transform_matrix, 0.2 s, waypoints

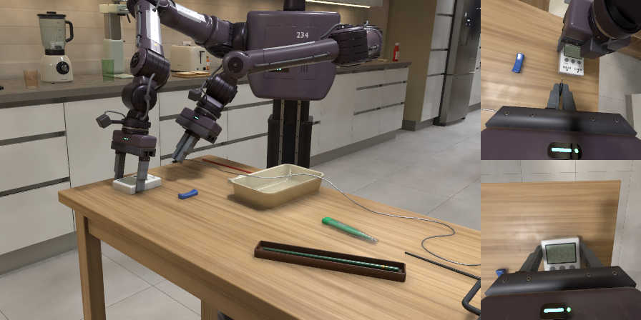R 591 -352 20, 17 -10 -98, -49 -87 0, 71. L 502 -254 67, 42 -45 -79, -48 -85 22, 6. Base. Camera 1579 75 381, -95 -15 -27, -16 99 2
right matrix: 0.854 -0.491 0.174 0.591 -0.481 -0.871 -0.095 -0.352 0.198 -0.002 -0.980 0.020; gripper: 0.071
left matrix: 0.772 -0.480 0.416 0.502 -0.287 -0.848 -0.446 -0.254 0.567 0.225 -0.792 0.067; gripper: 0.006
base: 0.000 0.000 0.000

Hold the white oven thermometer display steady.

right matrix: 0.854 -0.490 0.172 0.592 -0.481 -0.872 -0.096 -0.352 0.197 -0.001 -0.980 0.018; gripper: 0.061
left matrix: 0.776 -0.474 0.416 0.498 -0.273 -0.847 -0.456 -0.272 0.569 0.240 -0.787 0.039; gripper: 0.000
